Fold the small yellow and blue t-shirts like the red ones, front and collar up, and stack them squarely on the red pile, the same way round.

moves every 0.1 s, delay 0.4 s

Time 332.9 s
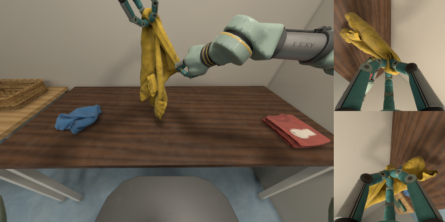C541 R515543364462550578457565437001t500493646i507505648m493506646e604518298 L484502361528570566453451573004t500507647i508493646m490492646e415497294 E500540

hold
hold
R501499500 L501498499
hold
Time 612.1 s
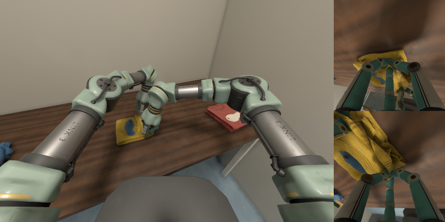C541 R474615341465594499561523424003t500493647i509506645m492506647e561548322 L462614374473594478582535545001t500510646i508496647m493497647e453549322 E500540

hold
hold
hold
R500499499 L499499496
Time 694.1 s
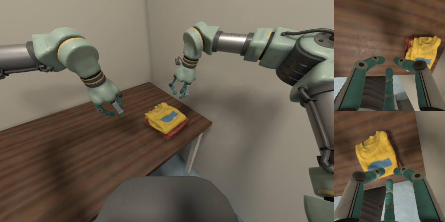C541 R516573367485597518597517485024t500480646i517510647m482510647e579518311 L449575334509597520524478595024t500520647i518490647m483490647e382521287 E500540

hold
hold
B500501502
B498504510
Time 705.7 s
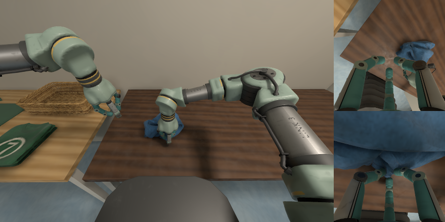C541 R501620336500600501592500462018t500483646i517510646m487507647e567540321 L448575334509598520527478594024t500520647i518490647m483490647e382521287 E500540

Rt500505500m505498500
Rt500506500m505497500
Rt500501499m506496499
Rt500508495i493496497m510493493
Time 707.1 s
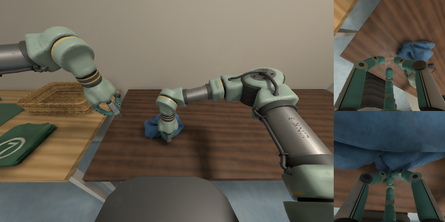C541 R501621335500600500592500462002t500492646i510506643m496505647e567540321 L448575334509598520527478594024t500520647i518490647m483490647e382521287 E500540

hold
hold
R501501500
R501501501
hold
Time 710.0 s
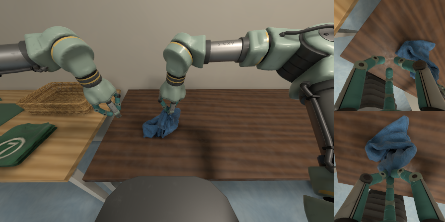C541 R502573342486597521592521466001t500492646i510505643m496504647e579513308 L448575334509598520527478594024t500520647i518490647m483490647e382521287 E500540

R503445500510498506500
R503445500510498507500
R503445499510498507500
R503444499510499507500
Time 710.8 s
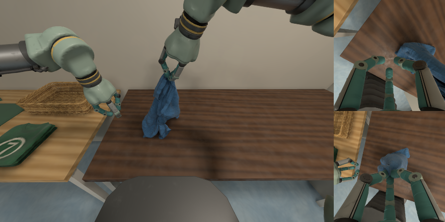C541 R503536344470585542588542478001t500492646i510505643m496504647e586500296 L448575334509598520527478594024t500520647i518490647m483490647e382521287 E500540

R504445497512499508500
R504445496511499508500
R504445496511499508500
R504446496511499508500
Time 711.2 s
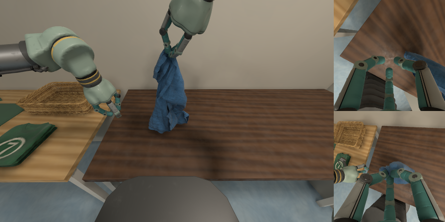C541 R503517344462576552584552485001t500492646i510505643m496504647e588495291 L448575334509598520527478594024t500520647i518490647m483490647e382521287 E500540

R504445495512498508500
R504446495512498508500
R504446495512499508500
R504451495511499507500
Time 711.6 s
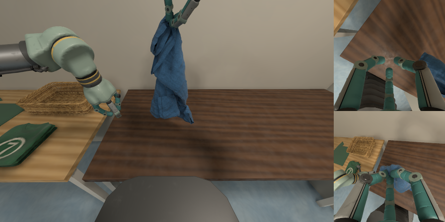C541 R504498343455565561579561493000t500492646i510505643m496504647e589492286 L448575334509598520527478594024t500520647i518490647m483490647e382521287 E500540

R503457495509499507500
R502467495507499505500
R502476497505500504500
hold
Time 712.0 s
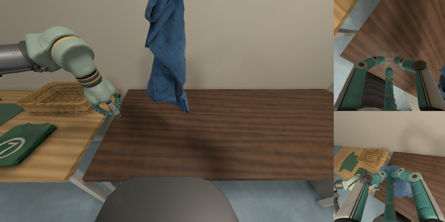C541 R505479342448552568573568504000t500492646i510505643m496504647e589489282 L448575334509598520527478594024t500520647i518490647m483490647e382521287 E500540

R501493498
hold
hold
hold
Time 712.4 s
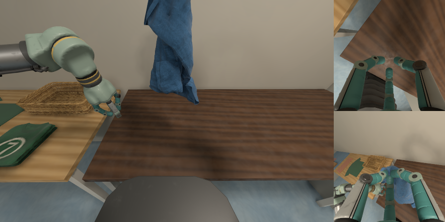C540 R506468341445543572569572510000t500492646i510505643m496504647e589487281 L448575334509598520527478594024t500520647i518490647m483490647e382521287 E500540

hold
hold
R501499498
hold
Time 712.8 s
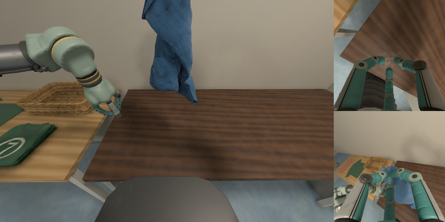C541 R506467341445542572569572510000t500492646i510505643m496504647e589487281 L448575334509598520527478594024t500520647i518490647m483490647e382521287 E500540

hold
R501499498 E500498
E500486
E500466
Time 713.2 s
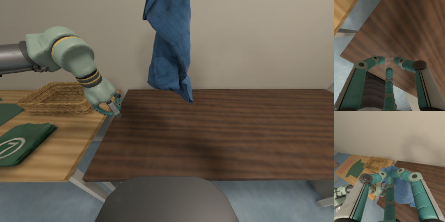C541 R506467341445542572569572510000t500492646i510505643m496504647e589487281 L448575334509598520527478594024t500520647i518490647m483490647e382521287 E500540

E500451
E500454
hold
hold
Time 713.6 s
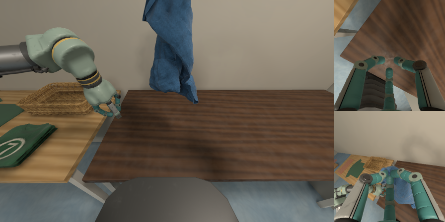C540 R506467341445542572569572510000t500492646i510505643m496504647e589487280 L448575334509598520527478594024t500520647i518490647m483490647e382522287 E500539

hold
hold
hold
hold
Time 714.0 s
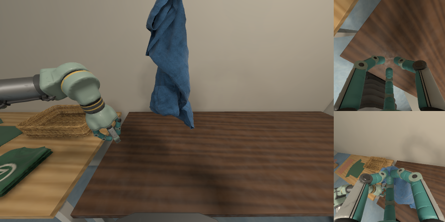C529 R506472340445542572569572510000t500492646i510505643m496504647e589492279 L448579333509598520527478594024t500520647i518490647m483490647e382526286 E500529

hold
hold
hold
hold
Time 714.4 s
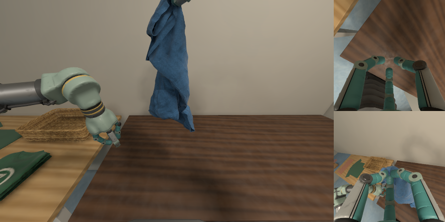C528 R506472340445542572569572510000t500492646i510505643m496504647e589492279 L448579333509598520527478594024t500520647i518490647m483490647e382526286 E500528

hold
hold
hold
hold
hold
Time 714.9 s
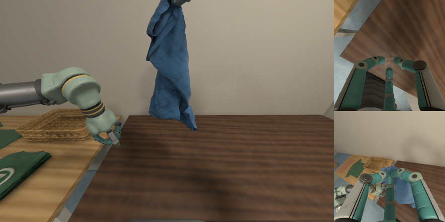C528 R506472340445542572569572510000t500492646i510505643m496504647e589492279 L448579333509598520527478594024t500520647i518490647m483490647e382526286 E500528

hold
hold
hold
hold
hold
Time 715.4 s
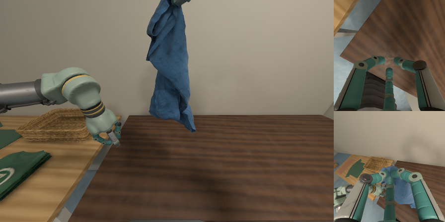C528 R506472340445542572569572510000t500492646i510505643m496504647e589492279 L448579333509598520527478594024t500520647i518490647m483490647e382526286 E500528

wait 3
L500495498501502498500t500506500i505497499m494497500
L500491498501504495500t500515500i512492499m487493500
L499486497502508492500t500522500i519489500m480489500
L498482497502510490500t500523500i521487500m479488500
L498479497502512488500m485491500
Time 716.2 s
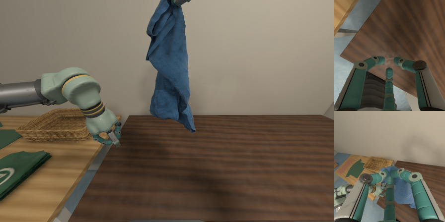C528 R506472340445542572569572510000t500492646i510505643m496504647e589492279 L448579333510597520527478594026t500522647i519490647m482489647e382526286 E500528

L498477497502513486500
L499476497503514485500
L499475497503514485500
L499475497503514486500i501500500
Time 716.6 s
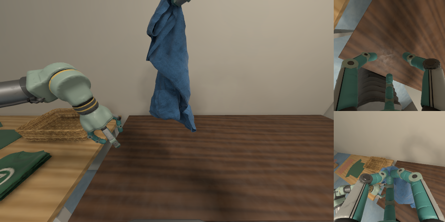C528 R506472340445542572569572510000t500492646i510505643m496504647e589492279 L448575332520596521533474590072t500545647i538478647m462478647e378528283 E500528

L499475497503514486500
L499476498503514486500
L499476498502514485500
L500475498502514485500
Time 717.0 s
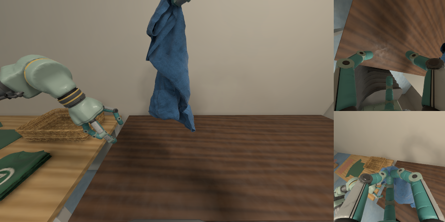C528 R506472340445542572569572510000t500492646i510505643m496504647e589492279 L448566331542589518543463582083t500549647i543475646m457475647e372533277 E500528

L500475498503513485500
L501473498505506486500
L501471497507499485500
L501469496509494485500
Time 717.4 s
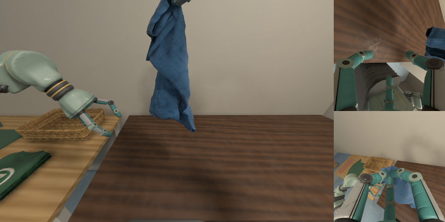C528 R506472340445542572569572510000t500492646i510505643m496504647e589492279 L448557331559580512549453573083t500550647i543475646m457475647e370537275 E500528

L502469496509491485500
L503468497509490485500
L504468497509490484500
L504468497509491484500e491506482
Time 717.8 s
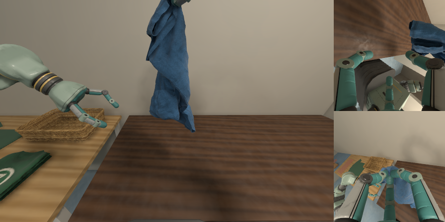C528 R506472340445542572569572510000t500492646i510505643m496504647e589492279 L448548330573567515542439568083t500550647i543475646m457475647e367540272 E500528

L504469497509491485500
L504471497508492486500
L504474497507493488500
L504480498506494490500
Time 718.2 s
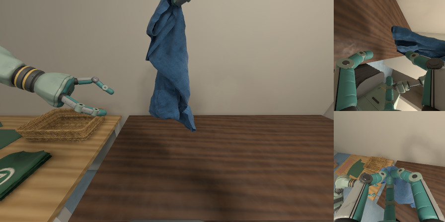C528 R506472340445542572569572510000t500492646i510505643m496504647e589492279 L449537330581550531522426564083t500550647i543475646m457475647e363543265 E500528

L503486498504496493500
L503491499
hold
hold
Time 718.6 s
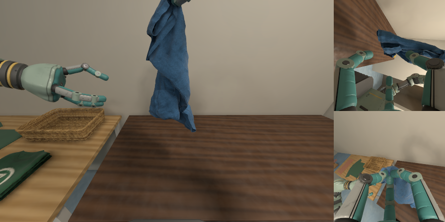C528 R506472340445542572569572510000t500492646i510505643m496504647e589492279 L450527330584535542505419558083t500550647i543475646m457475647e361544261 E500528

L501498499501500500500
hold
L501499498
hold
R502499499500498500500
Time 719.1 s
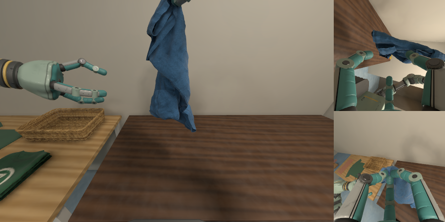C528 R506472340445542572569572510000t500492646i510505643m496504647e589492279 L451525330584531544501418557083t500550647i543475646m457475647e361544260 E500528

R502499499500495500500
R504499500500491500500
R505500501500488500500
R505501502500484500500
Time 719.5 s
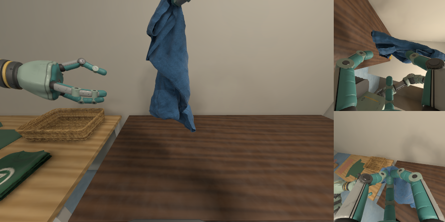C528 R506472340445542572569572510000t500492646i510505643m496504647e589492280 L451525330584531544501417556083t500550647i543475646m457475647e361544260 E500528

R505500502500482500500
R506500502500480500500
R506500502500480500500
R505501502500480500500
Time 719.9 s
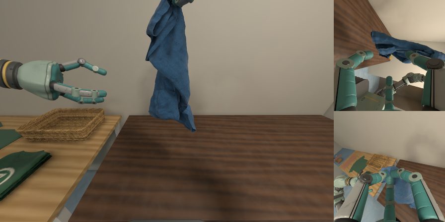C528 R506472340436543564567572519000t500492646i510505643m496504647e591495283 L451526330584531544501417556083t500550647i543475646m457475647e361544260 E500528

R505501502500480500500
R505501502499480500500
R505501502500480500500
R504501502500480499500
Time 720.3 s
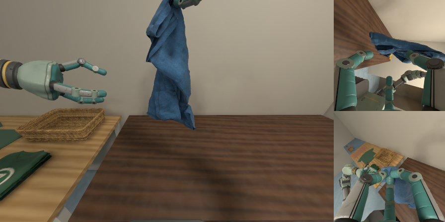C528 R507473341423543547561572534000t500492646i510505643m496504647e591500288 L450526330584531544501417556083t500550647i543475646m457475647e361544260 E500528

R504501502500480499500
R504500501500481500500
R504500501500482500500
R503500501500486500500
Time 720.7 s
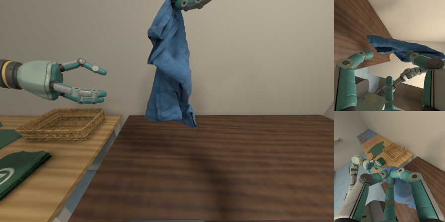C528 R508474342415544527552572547000t500492646i509505642m496504647e587503293 L450526330584531544501417556083t500550647i543475646m457475647e361544260 E500528

R503500500500489500500
Ri471484475
R502499498500497500500
hold
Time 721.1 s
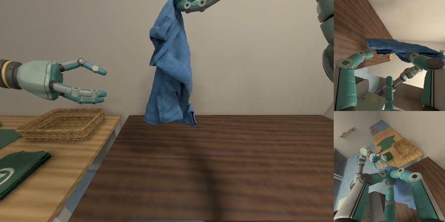C528 R509474342411545508541572556000t500492646i509505642m496504647e579501295 L450526330584531544501417556083t500550647i543475646m457475647e361544260 E500528

hold
hold
hold
hold
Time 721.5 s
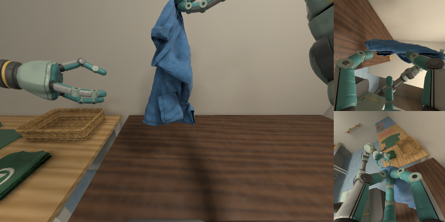C528 R509474342411545503538572558000t500492646i509505642m496504647e575500296 L451525330584531544501417556083t500550647i543475646m457475647e361544260 E500528

hold
hold
hold
hold
